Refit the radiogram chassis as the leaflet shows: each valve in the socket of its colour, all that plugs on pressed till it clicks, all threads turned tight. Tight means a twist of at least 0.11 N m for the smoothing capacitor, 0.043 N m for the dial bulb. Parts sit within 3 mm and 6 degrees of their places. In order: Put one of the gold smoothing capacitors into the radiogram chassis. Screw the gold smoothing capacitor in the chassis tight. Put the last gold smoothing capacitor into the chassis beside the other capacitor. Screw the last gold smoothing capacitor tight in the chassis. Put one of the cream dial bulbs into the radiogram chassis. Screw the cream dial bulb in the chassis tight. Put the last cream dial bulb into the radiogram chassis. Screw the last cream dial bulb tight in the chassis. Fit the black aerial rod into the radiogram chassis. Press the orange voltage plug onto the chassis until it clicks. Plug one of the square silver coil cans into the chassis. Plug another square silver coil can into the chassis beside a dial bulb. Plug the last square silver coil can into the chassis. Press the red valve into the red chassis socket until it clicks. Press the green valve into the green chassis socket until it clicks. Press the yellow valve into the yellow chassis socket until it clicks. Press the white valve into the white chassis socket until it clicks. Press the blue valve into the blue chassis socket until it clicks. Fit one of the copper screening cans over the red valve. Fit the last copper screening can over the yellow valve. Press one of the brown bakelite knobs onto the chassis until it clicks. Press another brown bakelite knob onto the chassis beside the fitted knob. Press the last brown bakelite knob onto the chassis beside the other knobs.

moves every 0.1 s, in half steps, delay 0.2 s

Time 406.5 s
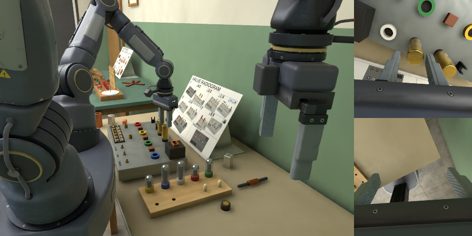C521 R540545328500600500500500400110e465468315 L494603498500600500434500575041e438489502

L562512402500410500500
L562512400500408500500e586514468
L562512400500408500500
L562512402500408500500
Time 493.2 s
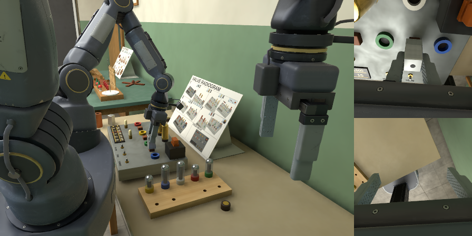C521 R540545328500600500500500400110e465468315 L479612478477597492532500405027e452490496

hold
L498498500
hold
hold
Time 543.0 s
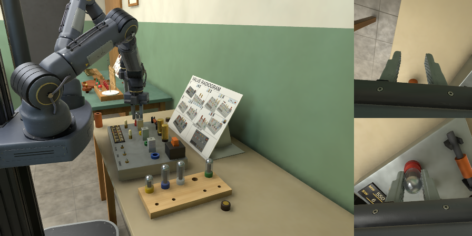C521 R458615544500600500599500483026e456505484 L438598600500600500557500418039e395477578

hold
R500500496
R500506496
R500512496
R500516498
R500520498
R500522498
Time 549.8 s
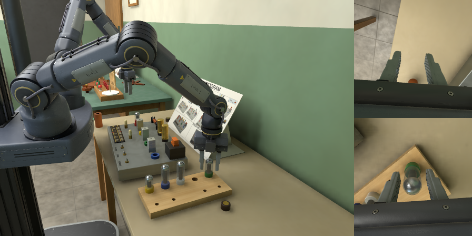C521 R533624444500600500599500483042e479516415 L438598600500600500557500418039e395477578

R498498500500498498475
hold
R498498500500500500500
hold
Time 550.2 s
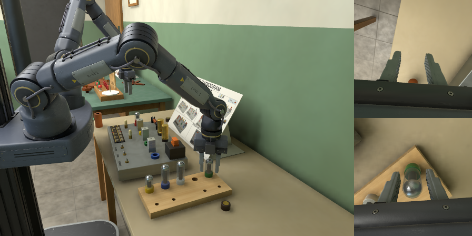C521 R533625444500600500599500484042e479516415 L438598600500600500557500418039e395477578

hold
hold
hold
hold
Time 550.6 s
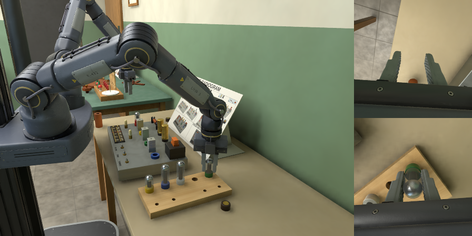C521 R533625444500600500599500484026e479516416 L438598600500600500557500418039e395477578

R498468500e492486490
R492438504
R470412520
R444408542
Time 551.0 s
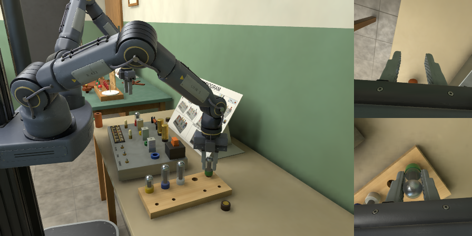C521 R533621444500600500599500484026e479515415 L438598600500600500557500418039e395477578

R426408560
R416418568
R408432572
R402446578
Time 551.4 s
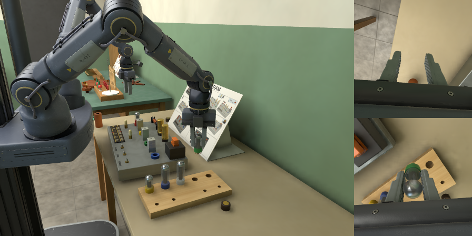C521 R524604452501600500599499484026e471499416 L438598600500600500557500418039e395477578

R396470582
R394496582
R392516584
R396528584
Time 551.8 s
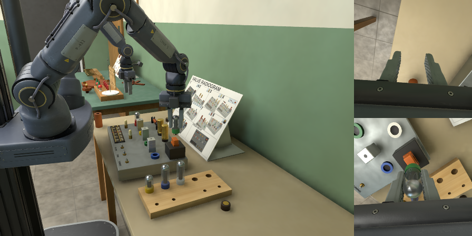C521 R501593470501600500599499484026e462487421 L438598600500600500557500418039e395477578

R408546574
R420562562
R446564540
R472556520
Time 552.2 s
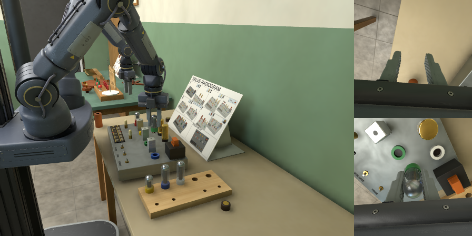C521 R481601487500600500599500484026e461485435 L438598600500600500557500418039e395477578

R490532504e516520516
hold
hold
hold
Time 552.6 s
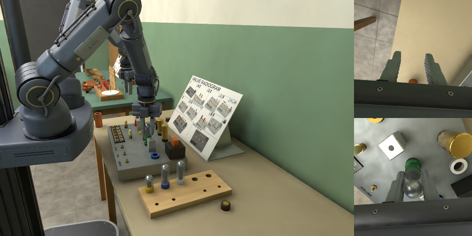C521 R476611491500600500599500484026e464490445 L438598600500600500557500418039e395477578

R500500498
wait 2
R498498498
hold
R498500498
R498504498
R498506498
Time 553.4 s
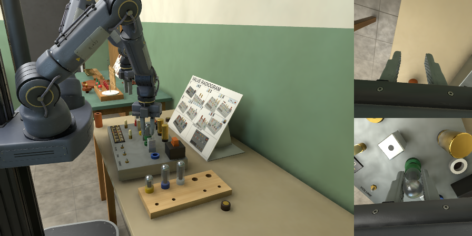C521 R476611491500600500599500484026e465490444 L438598600500600500557500418039e395477578

R498508498
R498510498
R498510498
R500510498
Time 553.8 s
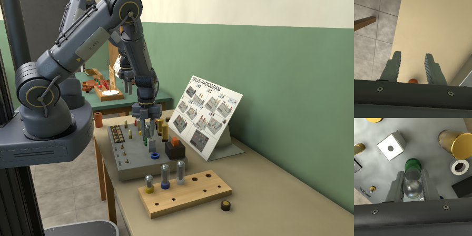C521 R475612491500600500599500484026e465491445 L438598600500600500557500418039e395477578

R500510498
R498510498
R498508498
R498498498
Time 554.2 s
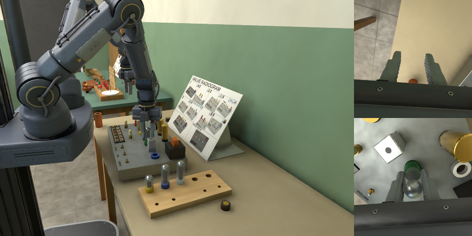C521 R476615491500600500599500484026e466492446 L438598600500600500557500418039e395477578

hold
hold
hold
hold
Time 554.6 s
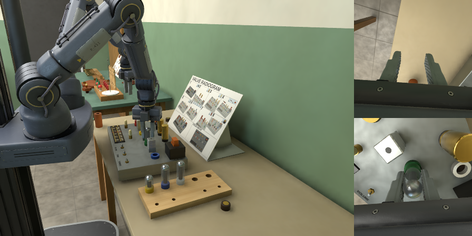C521 R476615491500600500599500484026e466492446 L438598600500600500557500418039e395477578

hold
R498504498
R498510498
R498514498
R498516498
R498518498
R498516498
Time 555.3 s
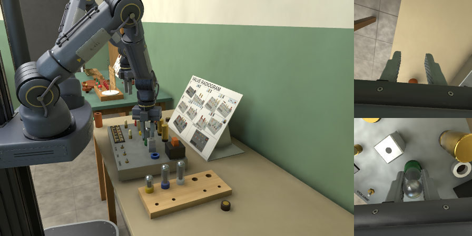C521 R476615491501600500599499484026e466492447 L438598600500600500557500418039e395477578

R498510498
R498504498
R498500498
R498496498
hold
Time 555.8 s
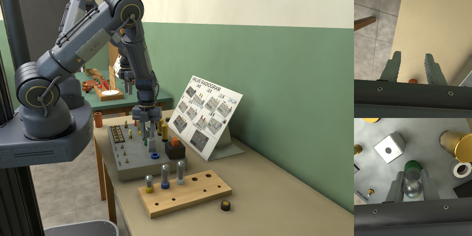C521 R476615491500600500599500484026e466492447 L438598600500600500557500418039e395477578

hold
R498498498
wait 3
R498498498500500500513
hold
hold
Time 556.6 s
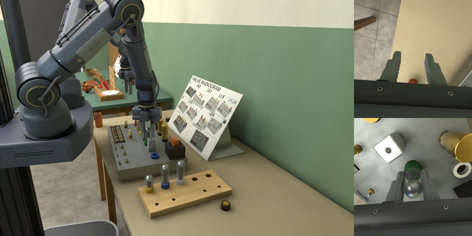C521 R476615491500600500599500484026e466492447 L438598600500600500557500418039e395477578

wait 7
R498500496
hold
hold
hold
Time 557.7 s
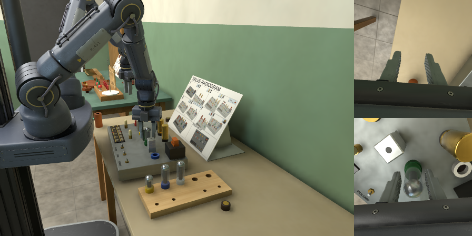C521 R475615491500600500599500484039e466492447 L438598600500600500557500418039e395477578

R500468498
R500436494
R502416470500506500500
R504422438500514500503
R508458402500522500500
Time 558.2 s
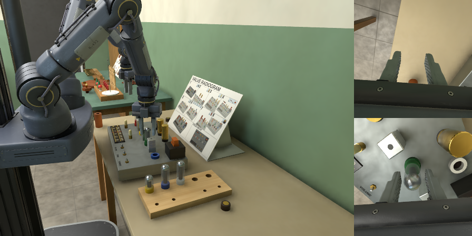C521 R476609491500600500599500484039e464489443 L438598600500600500557500418039e395477578

R512496376500526500500
R514518364500528502500
R514520360500530500500
R512520362500530500500
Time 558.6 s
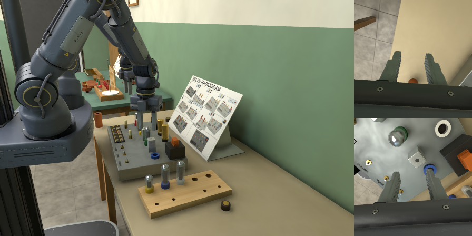C521 R477599472501600500595499470042e455480427 L438598600500600500557500418039e395477578

R512520362500530500500
R512522366500530500500
R510526374500528500500
R508532406498520500500
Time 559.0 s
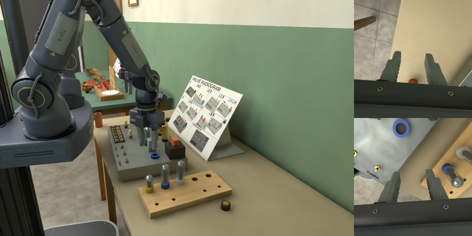C521 R481604444500600501587500450042e450480412 L438598600500600500557500418039e395477578

R506532438498512500500
R502520472500506498500
hold
hold
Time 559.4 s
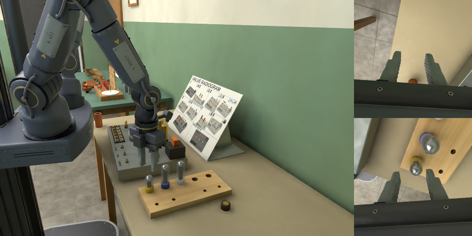C521 R483610423500600500578500437042e450483404 L438597600500600500557500418039e395477578

hold
hold
hold
hold
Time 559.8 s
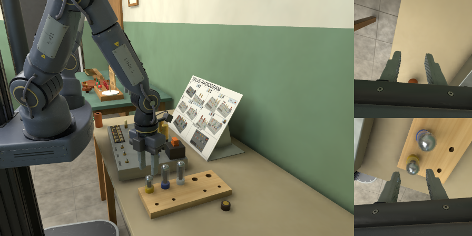C521 R483611422501600501577500436042e450483404 L438598600500600500557500418039e395477578

R500500502
hold
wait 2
R498526498
R498554498498500502500
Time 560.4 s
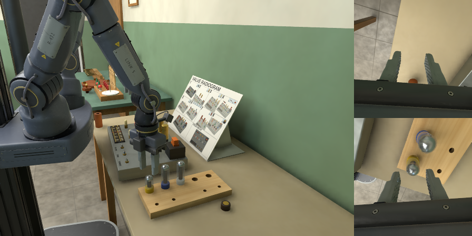C521 R483611422501600500577500436042e451483404 L438598600500600500557500418039e395477578

R498566500
R500558500500500500500
R498532498
R498510498
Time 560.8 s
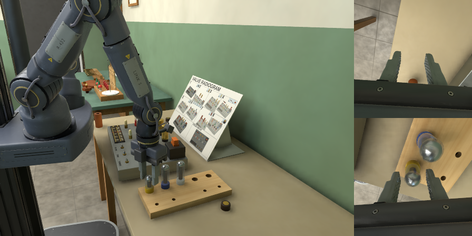C521 R483622422499600500577500437042e459489406 L438598600500600500557500418039e395477578

hold
R498498500500500500475
R498498500
hold
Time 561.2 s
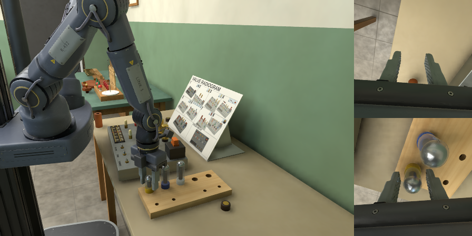C521 R483625422500600500577500436042e462492407 L438598600500600500557500418039e395477578

hold
hold
hold
hold
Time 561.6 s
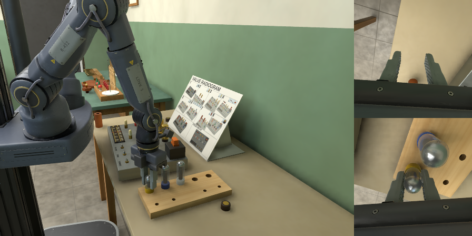C521 R483625422500600500577500436026e462492407 L438598600500600500557500418039e395477578

hold
R498472500
R498444508500498500500
R492426538500494500500e448454498
R486426572500488500500e456456516
R482436600500484500500
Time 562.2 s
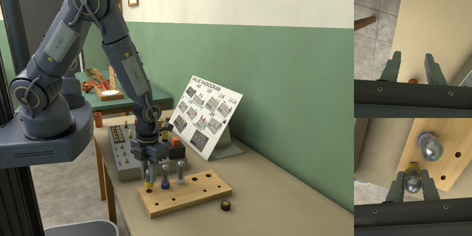C521 R483617423500600500578500437026e458488406 L438598600500600500557500418039e395477578

R480450612500482500500
R478456620500482500500
R476456622502482500500
R476456622502480500500
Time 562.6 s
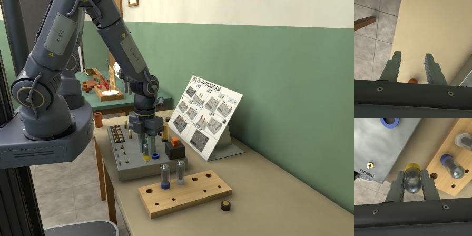C521 R480606442500600499584500445026e451480413 L438598600500600500557500418039e395477578

R478458618502480500500
R478458620500482500500
R478462618500482500500
R476472622500480502500
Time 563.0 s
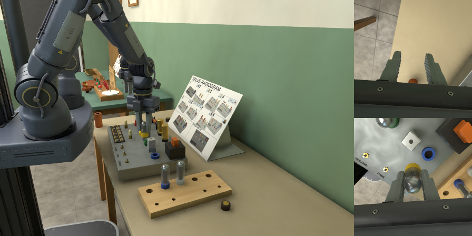C521 R475596470500600500591500459026e451477424 L438598600500600500557500418039e395477578

R478488624502480500500
R478514620502482500500
R478538614502482500500
R480562600502484500500
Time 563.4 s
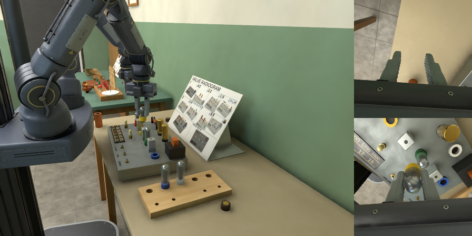C521 R470591497500600500596500472026e454479439 L438598600500600500557500418039e395477578

R484574578502486500500
R492570544
R496556518e518538536
R500532502502498498500e512522516
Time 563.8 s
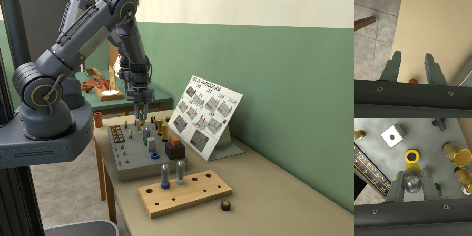C521 R466605516499600499599501483026e460490459 L438598600500600500557500418039e395477578

hold
R500500496500500500500
hold
hold
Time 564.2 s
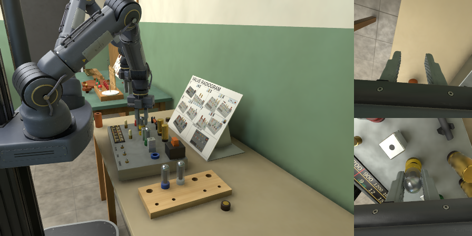C521 R466610518500600500599500484026e462495464 L438598600500600500557500418039e395477578

hold
hold
hold
R498498496
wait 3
R500500498
R500502498
R500504498
R500506498
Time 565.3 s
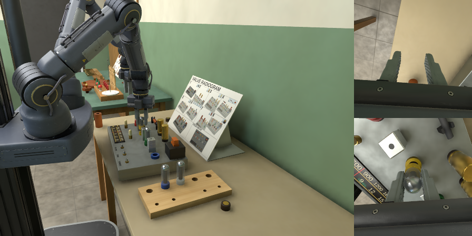C521 R466611517500600500599500484026e462495464 L438598600500600500557500418039e395477578

R500510498
R498510498
R498510498
R498510498
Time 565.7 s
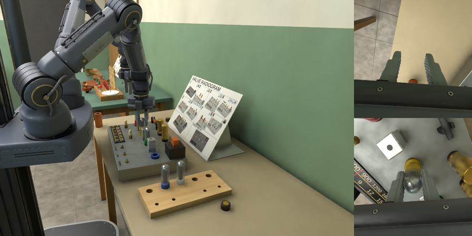C521 R467612517500600500599500484026e463496465 L438598600500600500557500418039e395477578

R498510498
R498510498
R498498498
hold
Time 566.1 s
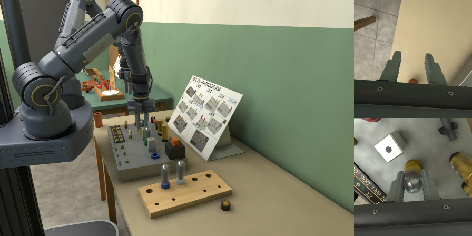C521 R467614517500600500599500484026e463497466 L438598600500600500557500418039e395477578

hold
hold
hold
hold
R500504498
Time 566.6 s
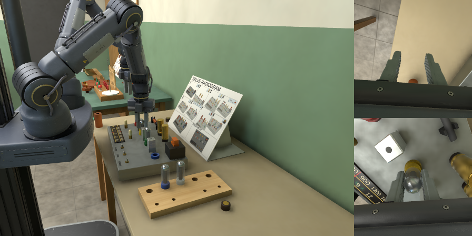C521 R467614517500600500599500484026e463497466 L438598600500600500557500418039e395477578

R500510498
R500514496
R500518496
hold
hold
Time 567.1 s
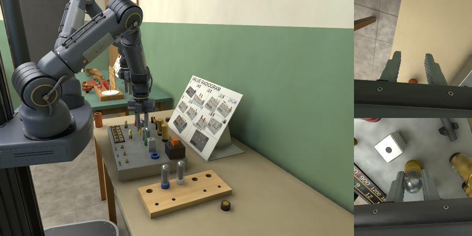C521 R467615518500600500599500484026e463497466 L438598600500600500557500418039e395477578

R498510496
R498506496
R498500496
R498496496
hold
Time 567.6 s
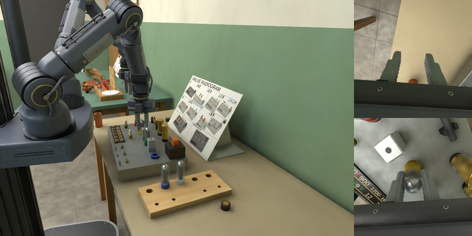C521 R467615518500600500599500484026e463497466 L438598600500600500557500418039e395477578

hold
R498498498
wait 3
R498498498500500500513
hold
hold
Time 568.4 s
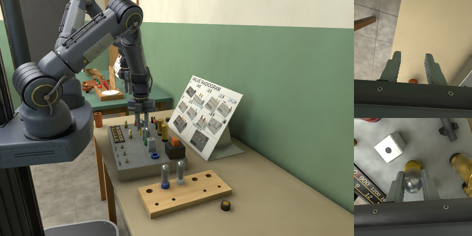C521 R467615518500600500599500484026e463497466 L438598600500600500557500418039e395477578

hold
hold
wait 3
R500470496
R502440492
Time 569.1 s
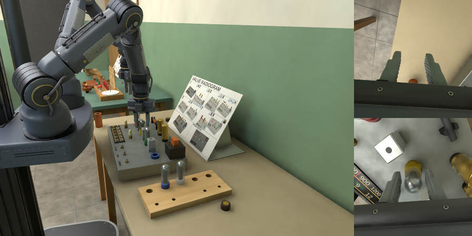C521 R467615518500600500599500484039e463497466 L438598600500600500557500418039e395477578

R512420470500506498500
R524424444500510500503
R540448414500514500500
R550476392500518500500
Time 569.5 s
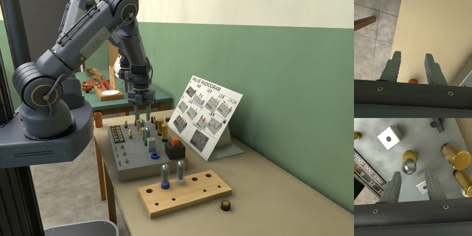C521 R468602514500600500598499481039e460491460 L438598600500600500557500418039e395477578

R554492382500522500500
R556496380500522500500
R558502380500520500500
R556506380500520500500
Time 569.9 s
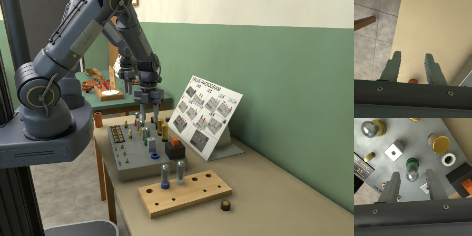C521 R478598495500600500595500470042e459484442 L438598600500600500557500418039e395477578

R556510380500522500500
R556510384498522500500
R558512382498520500500
R556512382500520500500
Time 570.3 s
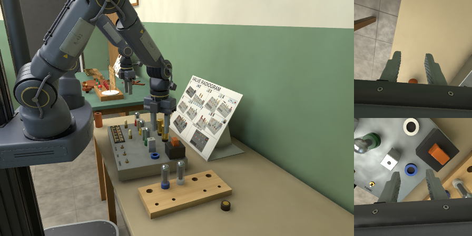C521 R491599467500600501589500454042e458483426 L438598600500600500557500418039e395477578

R554514384500520500500
R550516392500520500500e506522448
R538518418500514498500
R524516444498510498500
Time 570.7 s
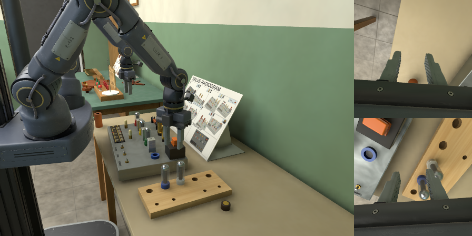C521 R503602443499600500581501441042e458486414 L438598600500600500557500418039e395477578

R512510470
hold
hold
hold
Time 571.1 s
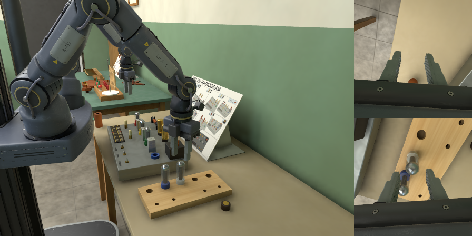C521 R508605433500600500577500436042e460489408 L438598600500600500557500418039e395477578

hold
hold
R498498502
hold
hold
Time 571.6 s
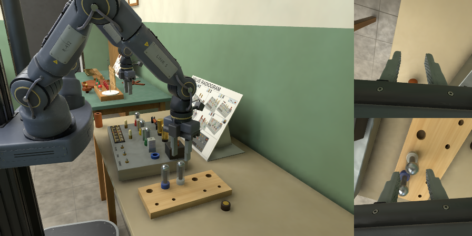C521 R508605433500600500577500436042e460489409 L438598600500600500557500418039e395477578

hold
R498526500502500500500
R498552500
R498568498
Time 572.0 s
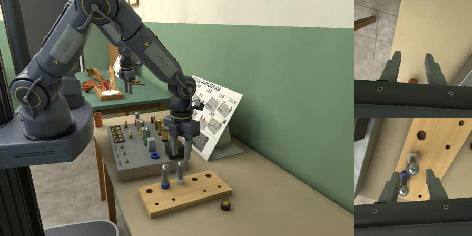C521 R508605433500600500577500436042e460489409 L438598600500600500557500418039e395477578

R498568498
R498562500
R498552500
R498528500
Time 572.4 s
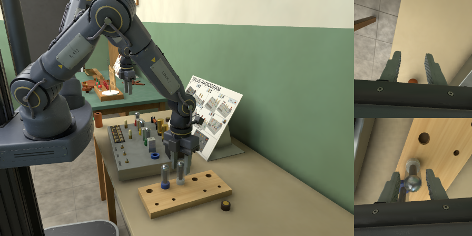C521 R508619433500600500577500436042e467496410 L438598600500600500557500418039e395477578

hold
hold
R498500498500500500475
hold
hold
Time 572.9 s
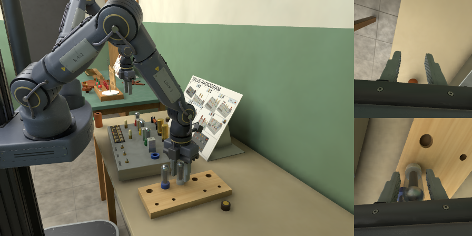C521 R508625433500600500577500436042e470501411 L438598600500600500557500418039e395477578

R498498500
hold
hold
hold
